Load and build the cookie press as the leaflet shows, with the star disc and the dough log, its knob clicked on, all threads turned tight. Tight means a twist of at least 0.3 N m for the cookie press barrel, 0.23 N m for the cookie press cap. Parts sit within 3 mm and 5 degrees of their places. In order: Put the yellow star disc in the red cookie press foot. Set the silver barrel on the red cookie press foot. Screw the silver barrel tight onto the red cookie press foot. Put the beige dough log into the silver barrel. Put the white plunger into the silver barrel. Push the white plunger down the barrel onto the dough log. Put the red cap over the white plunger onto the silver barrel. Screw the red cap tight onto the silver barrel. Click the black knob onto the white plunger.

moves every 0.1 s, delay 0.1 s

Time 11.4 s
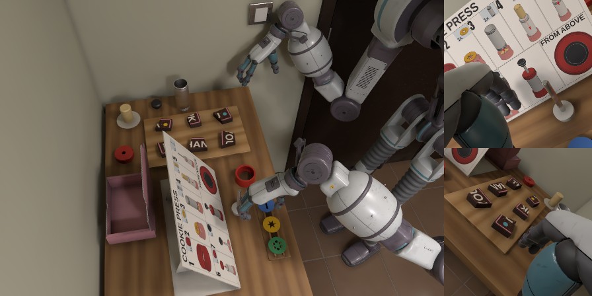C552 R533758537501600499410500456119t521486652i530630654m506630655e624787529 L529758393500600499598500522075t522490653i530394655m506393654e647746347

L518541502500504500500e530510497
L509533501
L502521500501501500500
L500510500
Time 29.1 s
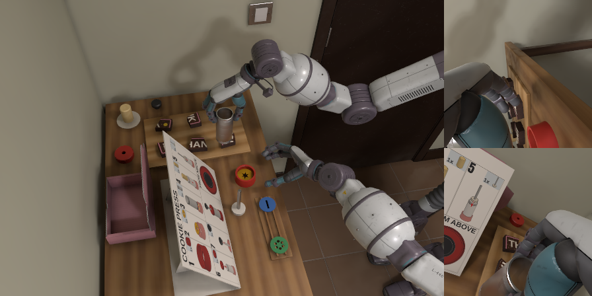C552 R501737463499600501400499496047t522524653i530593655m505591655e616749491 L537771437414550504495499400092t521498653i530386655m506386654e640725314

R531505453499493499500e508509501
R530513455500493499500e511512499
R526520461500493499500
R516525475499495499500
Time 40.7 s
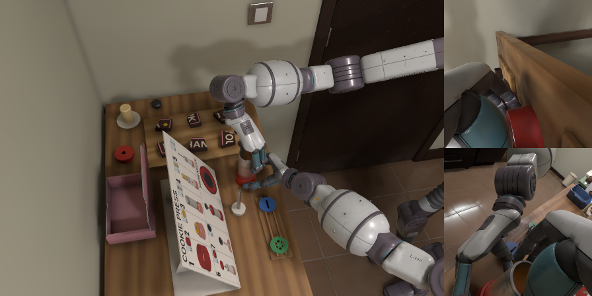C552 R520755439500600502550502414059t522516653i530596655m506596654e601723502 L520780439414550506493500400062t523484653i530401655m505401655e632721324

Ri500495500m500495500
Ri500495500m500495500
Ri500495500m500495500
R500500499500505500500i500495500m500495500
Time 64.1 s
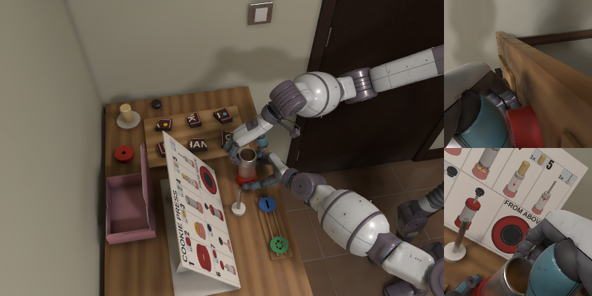C552 R517755440502600499401501484054t513518653i531594655m505591655e621748514 L520780439414550506493500400070t521489654i530398655m505398654e632722324

R500462501t506497501i499507500m501509500 L511493499t500509500i500489500m500490500
R501453505t504500500 L522487498
R505454517e488480512 L534479497
R509460531501499500500t502501500 L539472497
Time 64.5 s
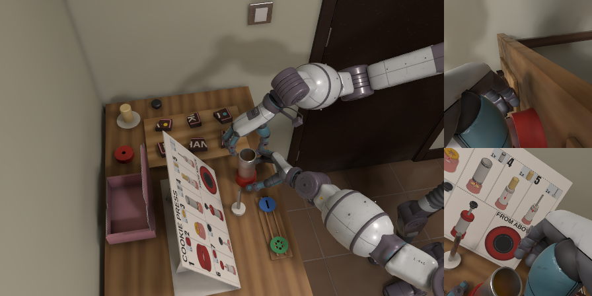C552 R517742441501600498401501485068t520513653i530603654m506602655e617743513 L524777439414550506493500400090t521498654i530386655m505387654e634722321

R512467542 L532460498
R513472546500499500500 L519449500
R512476548500499500500 L507444500
R511478547 L501444501t500499500
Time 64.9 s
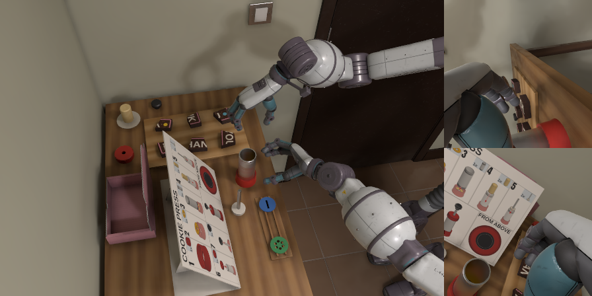C552 R522727456501600499401500484068t521514653i530602654m506602655e617737524 L537762438413549506493500400092t521499654i530386655m505386654e639719312

R512478547501499500500 L498444500
R513479548 L497443500
R513480548 L496443500
R512481545500499500500 L495443501
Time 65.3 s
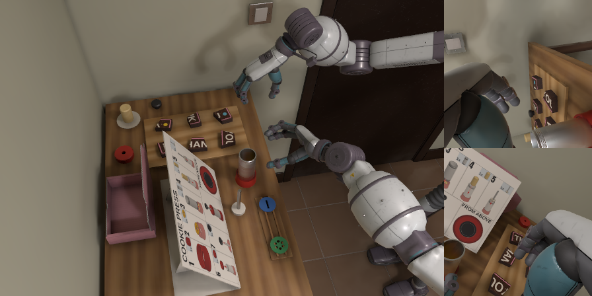C552 R526718475500600500402500482067t521514653i530602654m506602655e622734537 L537739438413550506493500400091t521498654i530386655m505386654e634705308

R509486536 L494444501
R506491524 L494444501e490456499
R503496511501500499500 L493445500e492456500
L493448500e493460501
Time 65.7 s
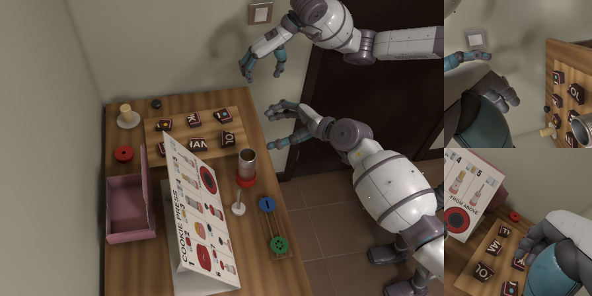C552 R531712491500600499402499481067t521514653i530602654m506602655e627730548 L535713438413550506493500400091t521498654i530386655m505386654e629684308

L494459500e496470501
L497473500e497480501
L498485501
hold
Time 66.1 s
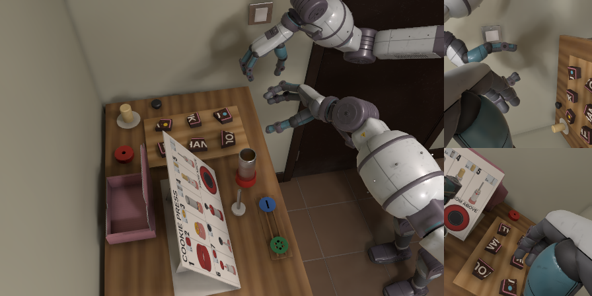C552 R531712491500600500402500481067t521514653i530602654m506602655e627730548 L533699438414550506493500400091t521498654i530386655m505386654e628675308

hold
hold
B502500500
B507503500
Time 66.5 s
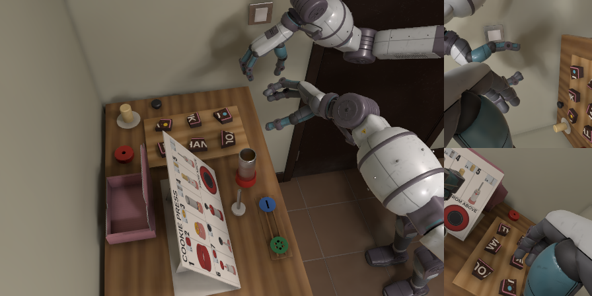C552 R531712491500600500402500481067t521514653i530602654m506602655e627730548 L533697438414550506493500400091t521498654i530386655m505386654e627674308

R499500500 B517508500
L498502498 B529513500
B541518500
B550522500
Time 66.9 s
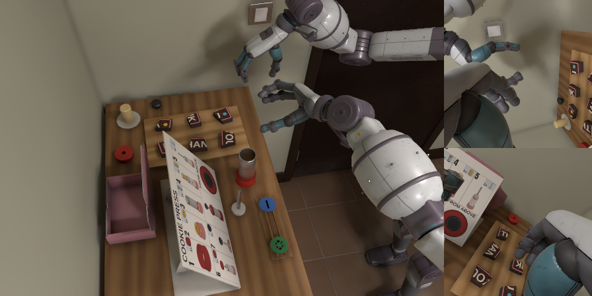C552 R524711487499600500402499481067t521514653i530602654m506602655e621730544 L527697434413549506493499400091t521498654i530386655m505386654e622674304

B556525500
B561527500
B563528500
B563528499
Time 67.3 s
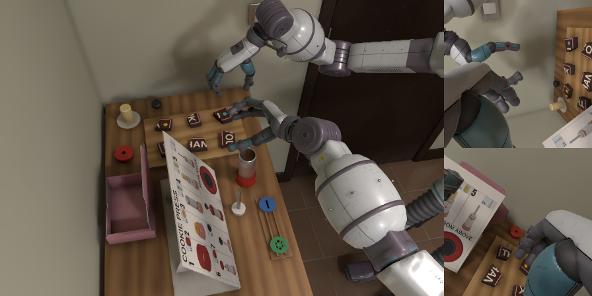C552 R502711471500600500402500481067t521514653i530602654m506602655e601730530 L505698418413550506493500400091t521498654i530386655m505386654e602674290

B561527499
B557525500
B550522500
B541518500
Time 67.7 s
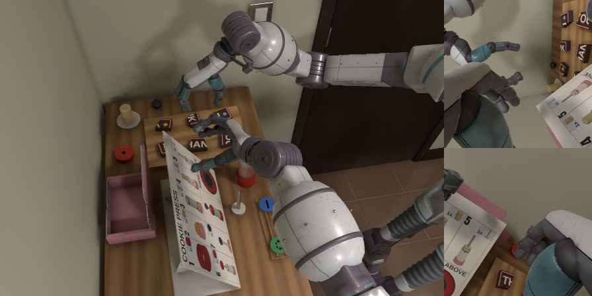C552 R479712456500600500402500481067t521514653i530602654m506602655e579730514 L482698403414550506493500400091t521498654i530386655m505386654e579674275

B532514500
B521509500
hold
hold
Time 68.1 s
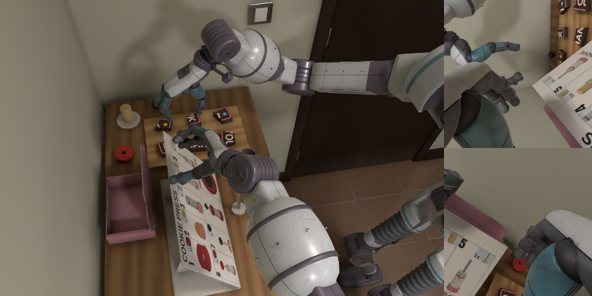C552 R469712448500600500402501481067t521514653i530602654m506602655e566730506 L471698396414550506493500400091t521498654i530386655m505386654e566674266

hold
hold
hold
hold
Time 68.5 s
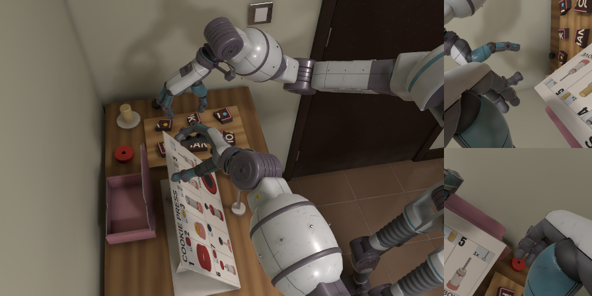C552 R470711450500600500402500481067t521514653i530602654m506602655e566730506 L473697397413550506493500400091t521498654i530386655m505386654e566674266

hold
hold
hold
hold
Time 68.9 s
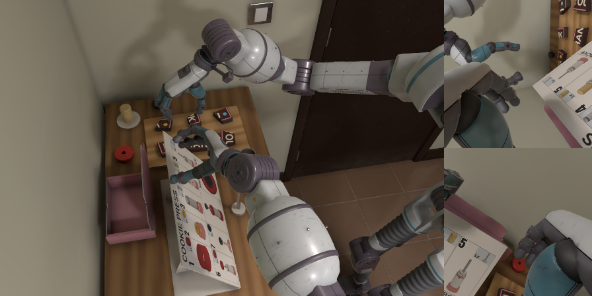C552 R470711449500600500402500481067t521514653i530602654m506602655e566730506 L472698396414550506493500400091t521498654i530386655m505386654e566674266

hold
R492505506500502500500t500503500i499497500m500497500
R484510513500505500500t500505500i499495500m500495500
R475515523500509500500i500495500m500495500
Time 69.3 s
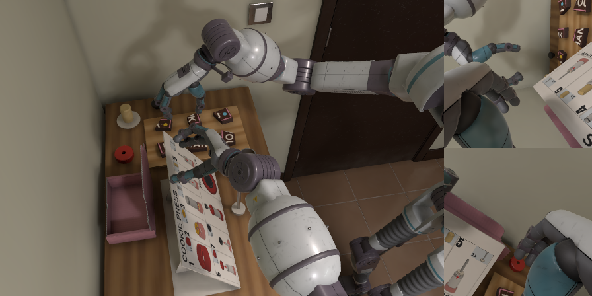C552 R468713451500600500401500483065t521515653i530601654m506600655e566730506 L472698396414550506493500400091t521498654i530386655m505386654e566674266

R467518529500511500500t500502500i500498500m500499500
R463521533500512500500t500510499i500494500m500497499
R461522533500513501500t500502500i500499500m500499500
R461523533500513501500t500507499i500494499m500496499
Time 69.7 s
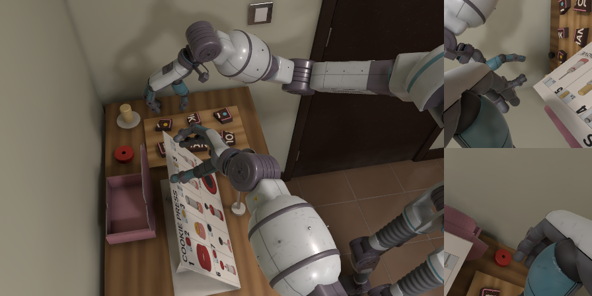C552 R455720463501600500400501499053t521522653i530595654m506596654e565730505 L472698396414550506493500400091t521498654i530386655m505386654e566674266

R461522534501513501500t500496500i500502500m500501500
R461521534501513501500m500501500
R461521534501513501500
R462523534501513501500
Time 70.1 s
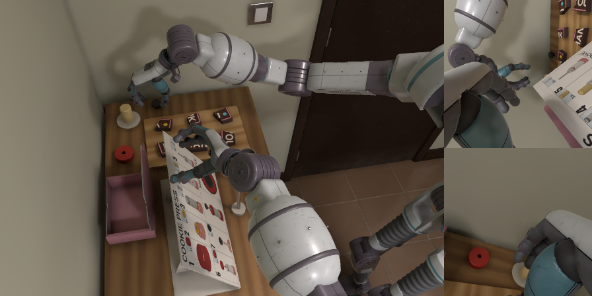C552 R439729476501600499401501517055t521521653i530596654m506596654e561728502 L472698396414550506493500400091t521498654i530386655m505386654e566674266

R462524534501513501500
R461524533501513502500
R461524532501513502500
R462526532501513502500
